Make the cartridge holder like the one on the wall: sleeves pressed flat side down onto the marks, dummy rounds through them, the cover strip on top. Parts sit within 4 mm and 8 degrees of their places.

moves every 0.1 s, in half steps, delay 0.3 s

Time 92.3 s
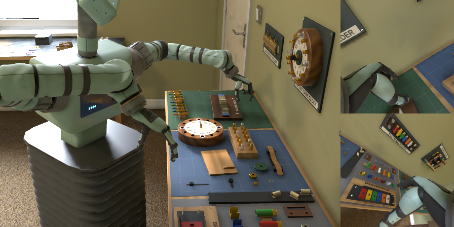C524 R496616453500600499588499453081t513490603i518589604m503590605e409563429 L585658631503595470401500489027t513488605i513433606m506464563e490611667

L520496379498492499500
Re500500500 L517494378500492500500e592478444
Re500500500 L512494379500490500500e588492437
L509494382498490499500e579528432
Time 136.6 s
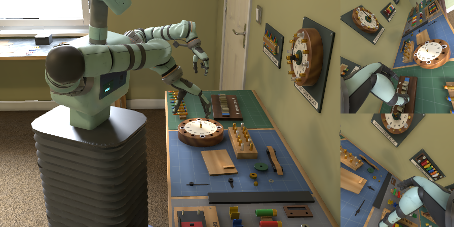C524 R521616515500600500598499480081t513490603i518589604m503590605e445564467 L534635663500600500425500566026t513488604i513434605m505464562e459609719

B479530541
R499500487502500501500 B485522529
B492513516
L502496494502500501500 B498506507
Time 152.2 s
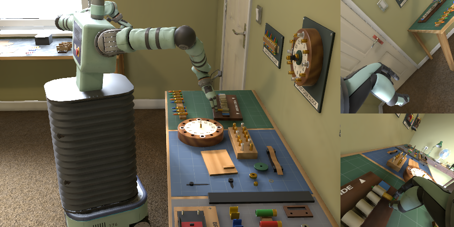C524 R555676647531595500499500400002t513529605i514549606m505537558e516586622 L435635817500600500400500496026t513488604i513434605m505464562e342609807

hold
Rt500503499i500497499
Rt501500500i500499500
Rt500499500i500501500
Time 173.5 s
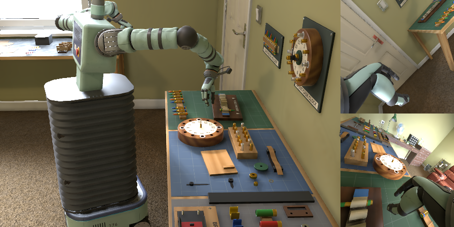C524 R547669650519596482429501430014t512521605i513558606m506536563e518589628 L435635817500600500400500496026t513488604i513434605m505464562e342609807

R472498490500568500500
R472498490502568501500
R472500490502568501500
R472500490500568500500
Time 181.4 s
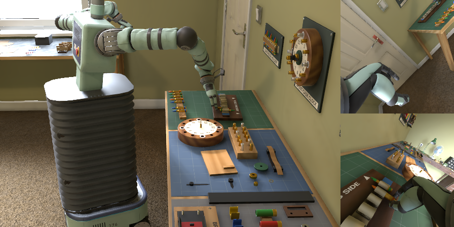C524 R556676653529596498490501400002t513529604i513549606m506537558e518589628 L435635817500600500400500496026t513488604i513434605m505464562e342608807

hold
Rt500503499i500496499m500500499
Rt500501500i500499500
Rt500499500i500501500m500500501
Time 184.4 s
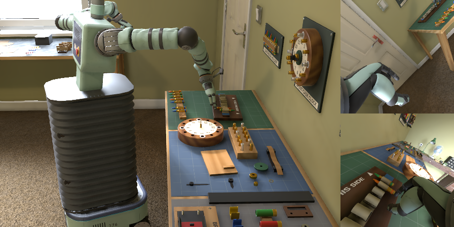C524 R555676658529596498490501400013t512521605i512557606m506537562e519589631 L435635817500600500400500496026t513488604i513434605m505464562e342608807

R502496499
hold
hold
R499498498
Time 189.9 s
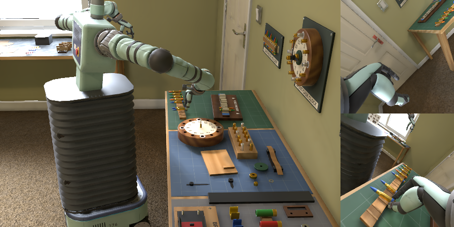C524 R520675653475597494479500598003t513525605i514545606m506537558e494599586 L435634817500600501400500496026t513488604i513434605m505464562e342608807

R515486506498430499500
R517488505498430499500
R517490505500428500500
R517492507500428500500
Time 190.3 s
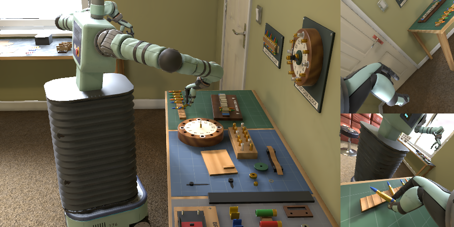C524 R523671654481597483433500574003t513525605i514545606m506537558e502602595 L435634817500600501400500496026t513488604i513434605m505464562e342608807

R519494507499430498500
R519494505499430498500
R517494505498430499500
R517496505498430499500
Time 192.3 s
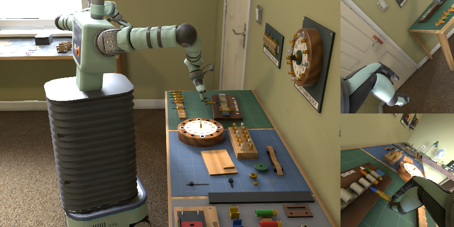C524 R543672659526597500497500400003t513525605i514545606m506537558e518586627 L435635817500600500400500496026t513488604i513434605m505464562e342608807

hold
R504504495499506504500
R506512493498512508500
R510512494501510504500
R516506496
R518502496501500498500
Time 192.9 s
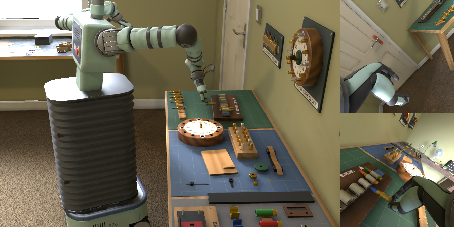C524 R544673658524597498494500400003t513525605i514545606m506537558e518586628 L435635817500600500400500496026t513488604i513434605m505464562e342608807

R519502497
R521502498499500496500
R521500498
R518498496501500496500
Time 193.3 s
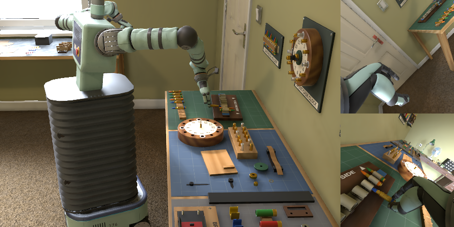C524 R548675658523597498491500400004t513525605i514546606m506537558e518588629 L435635817500600500400500496026t513488604i513434605m505464562e342608807

R515498498501500496500
R517498498
R519498497501500498500
R515498498
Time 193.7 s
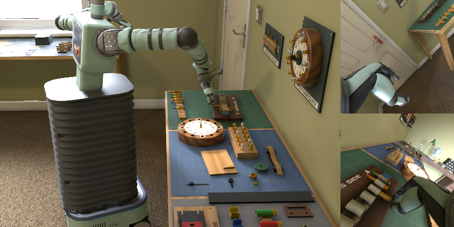C524 R552676657526597497491500400004t513525605i514546606m506537558e519589630 L435635817500600500400500496026t513488604i513434605m505464562e342608807

R511498499501498498500
hold
hold
hold
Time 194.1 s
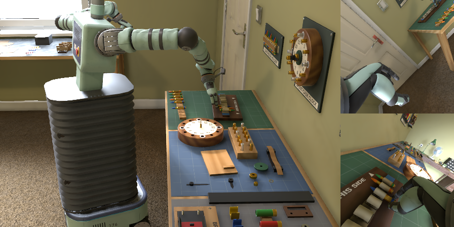C524 R556676657527596498491500400004t513525605i514546606m506537558e519590631 L435635817500600500400500496026t513488604i513434605m505464562e342608807

Rt501504499i500499499
Rt501500500i500501500
Rt500499500
Rt500498500i500502501
Rt500498500i500504501
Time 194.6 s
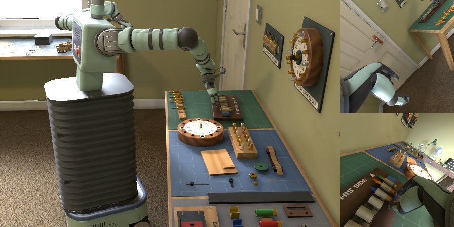C524 R557676657527596498491500400004t513525605i514546606m506537558e519590631 L435635817500600500400500496026t513488604i513434605m505464562e342608807

Rt500498499i500505500
Rt500493499i499512499m500500502
Rt500495500m500500503
Rt500498500i499508499m500500504
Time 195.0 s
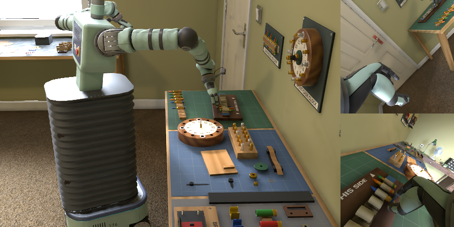C524 R557676657527596498491500400008t513522605i514548607m506537558e519590631 L435635817500600500400500496026t513488604i513434605m505464562e342608807

Rt500502500m500500502
Rt500503500m499500502
hold
Ri500499500
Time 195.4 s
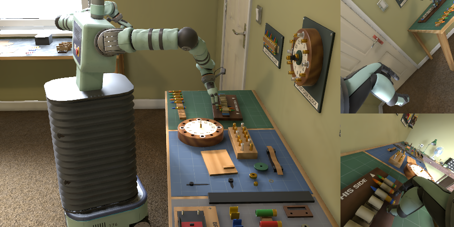C524 R557676657527596498491500400017t513518604i513558605m506537561e519590631 L435635817500600500400500496026t513488604i513434605m505464562e342608807

R494498498
R486498498
R473498499
R475498510
R490500528
R504502530
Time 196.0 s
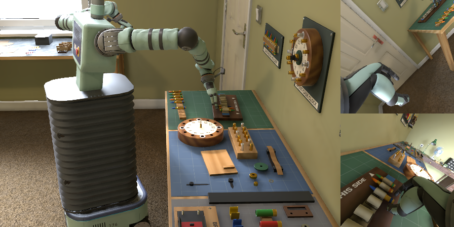C524 R555676657527596498491500400014t513520605i513558605m505537562e519590631 L435635817500600500400500496026t513488604i513434605m505464562e342608807

R515500514
R520498501
R519496497
R513496497
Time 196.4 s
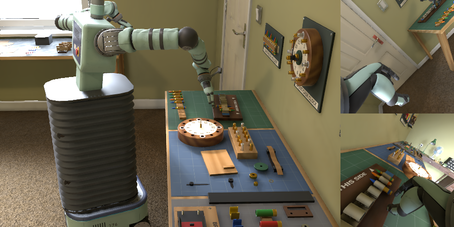C524 R553676662528596498491500400014t513521605i513558605m505537562e519590634 L435635817500600500400500496026t513488604i513434605m505464562e342608807

R507498498
hold
R501498498
R501496498
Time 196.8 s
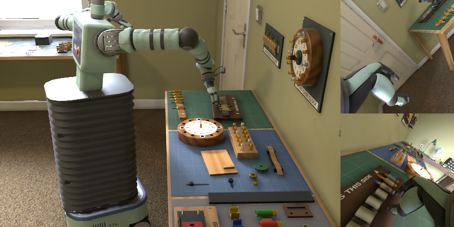C524 R557676663527596498491500400014t513521605i513558605m505537562e520591636 L435634817500600500400500496026t513488604i513434605m505464562e342608807

hold
hold
hold
R494492498
R488484499500504500500
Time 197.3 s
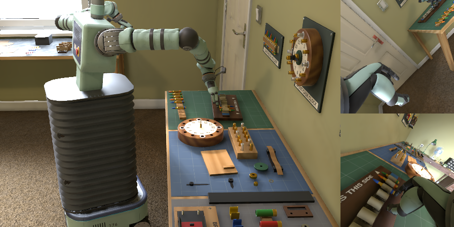C524 R558676663527596498491500400014t513521605i513558605m505537562e520591636 L435635817500600500400500496026t513488604i513434605m505464562e342608807

R486474505500516500500
R485466510500530500500
R476472518500548500500
R470486525500562500500
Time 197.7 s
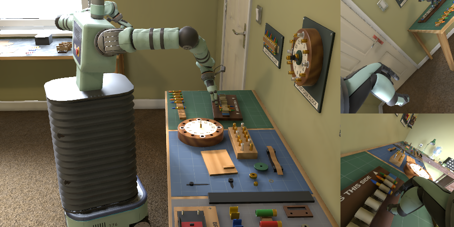C524 R556674663527596497488500401014t513521605i513558605m505537562e520590635 L435635817500600500400500496026t513488604i513434605m505464562e342608807

R468492526499568502500
R466494526499568502500
R468496526500566500500
R468496526502566501500
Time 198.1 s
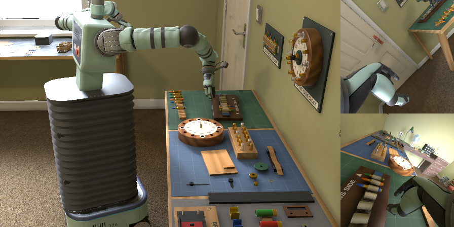C524 R551670668524596486451500413014t513521605i513558605m505537562e520590640 L435635817500600500400500496026t513488604i513434605m505464562e342608807

R468496526502566501500
R466498526502566501500
R467498524500566500500
R468498525500568500500
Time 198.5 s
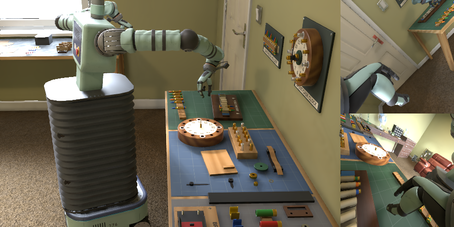C524 R543669675512596476411500455014t513521605i513558605m505537562e520597645 L435635817500600500400500496026t513488604i513434605m505464562e342608807

R468500525502568501500
R468500525502568501500e494546455
R469498523502566499500
R467498522502566499500
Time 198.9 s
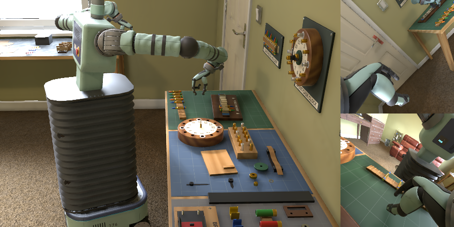C524 R536669680500596472400500499014t513521605i513558605m505537562e520602641 L435635817500600500400500496026t513488604i513434605m505464562e342608807

R467500524502568501500
R467502524502568501500
R467502524502568499500
R467504524502568499500
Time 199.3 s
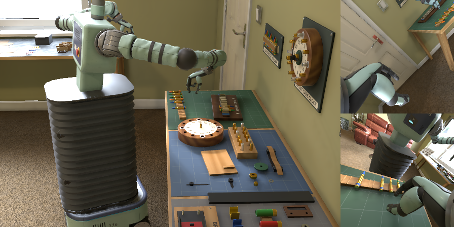C524 R529669686487596476413500549014t513521605i513558605m505537562e518611630 L435635817500600500400500496026t513488604i513434605m505464562e342609807

R467508522502568499500
R469512521502566499500
R474520518501562498500
R480524511501552498500e468536466
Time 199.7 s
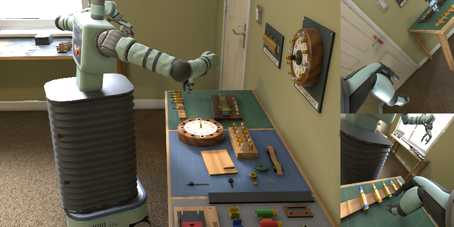C524 R521670693477596486449501586014t513521605i513558605m505537562e512620618 L435635817500600500400500496026t513488604i513434605m505464562e342609807

R488516505502530499500e476526481
R494504500502510501500
hold
hold
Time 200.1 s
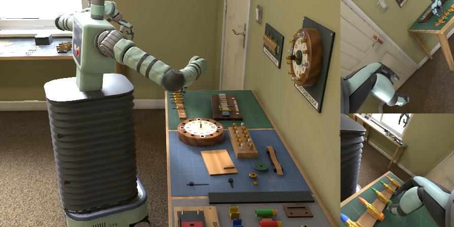C524 R516675697474597497490501600014t513521605i513558605m505537562e504628608 L435634817500600500400500496026t513488604i513434605m505464562e342608807

hold
R497514497t500503500i500498500
R495528495501500498500t500505500i500495500
R497518495
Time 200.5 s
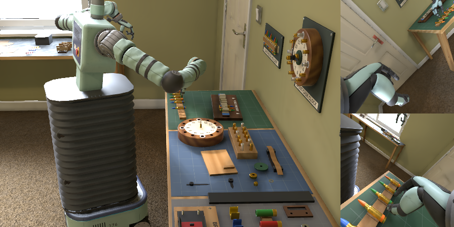C524 R516675697474596497491500600014t513521605i513558605m505537562e504628608 L435635817500600500400500496026t513488604i513434605m505464562e342608807

Rt500505500i500495500
Rt499505500i500495500
Ri500494500
Ri501494500
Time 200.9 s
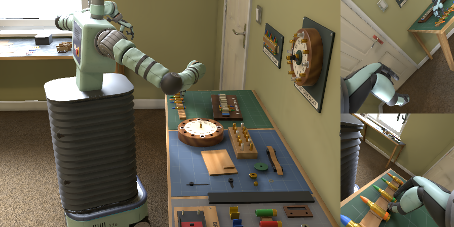C524 R516679696475597498491500600008t513525605i513554606m505537562e503630608 L435634817500600500400500496026t513488604i513434605m505464562e342608807

Rt500499500i501493500
Rt500502499i500495499
Rt501506498i501494497m500500499
Rm501500497
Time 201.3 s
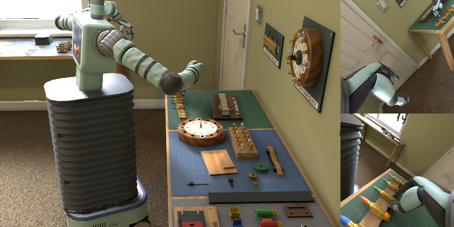C524 R516679696475597498491500600004t512527605i513550607m505537562e503630608 L435635817500600500400500496026t513488604i513434605m505464562e342608807

R499498496500498500500i501495498
R499480496500490500500t500505499m500500497
R501462496500480500500m500500498
R506460491500460500500m500500498
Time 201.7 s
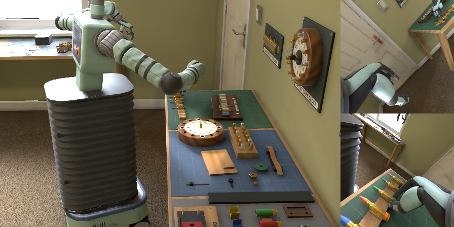C524 R516679696475597498491500600002t513528604i513549605m505537560e503630608 L435635817500600500400500496026t513488604i513434605m505464562e342608807

R512468485500440500500
R518476480500430500500
R521482477500428500500
R521486475500430500500
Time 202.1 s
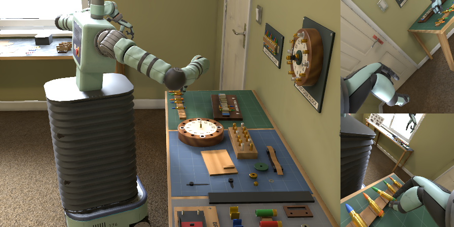C524 R517672694477597490462500592002t512528605i513549606m506537558e508624612 L435634817500600500400500496026t513488604i513434605m505464562e342608807

R521490475498430499500
R520492472498428499500
R520494472498428499500
R522494473498430499500
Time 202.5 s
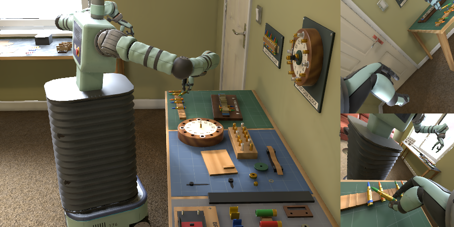C524 R522670689484597481424500565002t512528605i513549606m506537557e514617620 L435635817500600500400500496026t513488604i513434605m505464562e342608807

R522496471499430498500
R521498470499430498500
R521496470498428499500
R521496468498428499500
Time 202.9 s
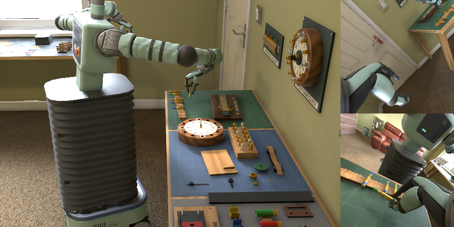C524 R527669683496597475401500516002t512528605i513549606m506537557e518608632 L435635817500600500400500496026t513488604i513434605m505464562e342608807

R521498468499428498500
R523500469499430498500
R523500469500430500500
R521498468500428500500
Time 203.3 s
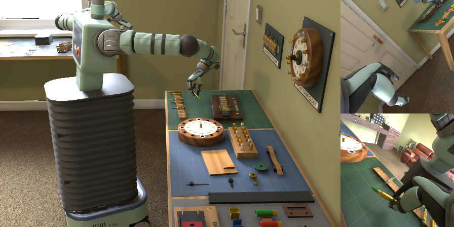C524 R532669677510597476407500462002t512528605i513549606m506537557e520599639 L435635817500600500400500496026t513488604i513434605m505464562e342608807

R521498468499430498500
R521500468499430498500
R521502468500432500500
R520510472500436500500t502505499
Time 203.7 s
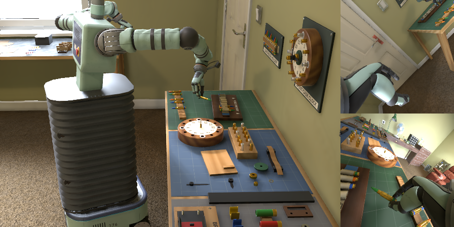C524 R538669671521597485441500419002t512528605i513549606m506537557e520592640 L435635817500600500400500496026t513488604i513434605m505464562e342608807

R516514478500446500500e497498474
R508508488500468500500
hold
R499498498
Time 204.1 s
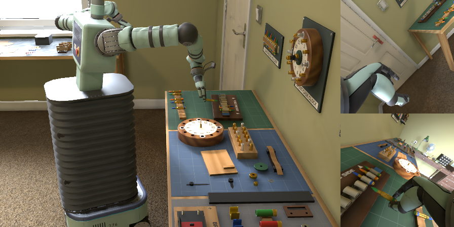C524 R543671665526597497488500401002t513528605i513549606m506537557e519586635 L435635817500600500400500496026t513488604i513434605m505464562e342608807

hold
hold
hold
hold
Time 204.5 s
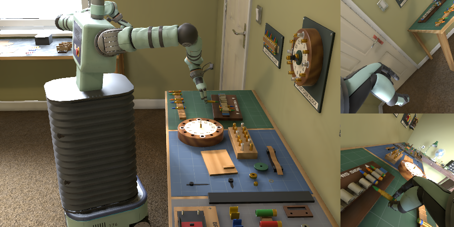C524 R544672664526597499497500400002t514528605i513549606m506537557e519586632 L435635817500600500400500496026t513488604i513434605m505464562e342608807

R502504494500498500500
R505510491499496502500
R510510492
R516506496501500498500
R519504499
R521502498501500498500
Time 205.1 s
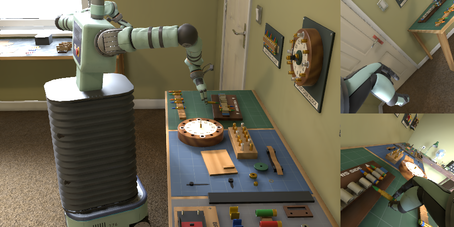C524 R544674663525597499498500400002t514528605i513549606m506537557e519587632 L435635817500600500400500496026t513488604i513434605m505464562e342608807

R521500498501500496500
R519500499t499505499
R517500498499500496500
R515498498
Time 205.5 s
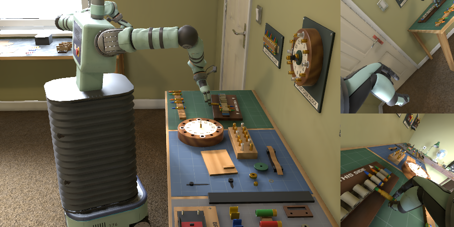C524 R549675663526597499498500400002t514528605i513549606m506537557e519588633 L435635817500600500400500496026t513488604i513434605m505464562e342608807

R517498498501498496500
R519498499
R515498498501500498500
R511496499
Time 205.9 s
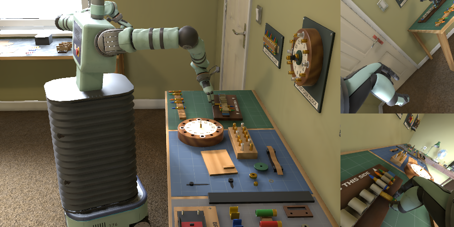C524 R553676663529596499498500400002t512528605i513549606m506537557e519589634 L435635817500600500400500496026t513488604i513434605m505464562e342608807

hold
hold
R499498498
hold
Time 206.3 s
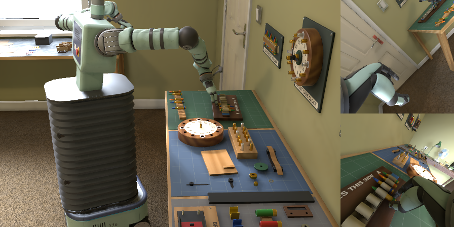C524 R557676663530595500499500400002t512528605i513549606m506537557e520590635 L435635817500600500400500496026t513488604i513434605m505464562e342608807

Rt501504499i500497499
Rt500501500i500499500
Rt500499500i500501500
Rt500499500i500501500
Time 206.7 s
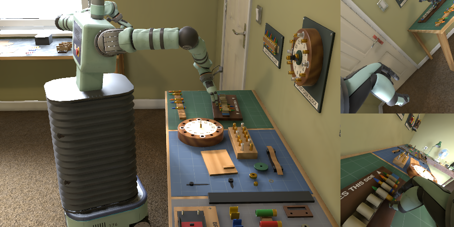C524 R557676663530595500499500400002t512528605i513549606m506537557e520590635 L435635817500600500400500496026t513488604i513434605m505464562e342608807

Rt500498500i500502500
Rt500497500i500503500
Rt500495500i500506500m500500501
Rt500495500i499507500m500500502
